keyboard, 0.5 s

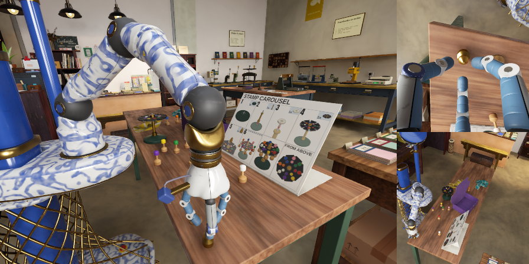R 9 310 311, 0 100 0, -12 0 99, 32, tips 0 -24 147, 20 12 147, -21 12 146. Base. Camera 1191, -1 32 95, 100 4 0

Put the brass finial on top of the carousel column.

> f19 w1 x6 thumb 0 3 -1 index -3 -2 -1 middle 3 -2 -1
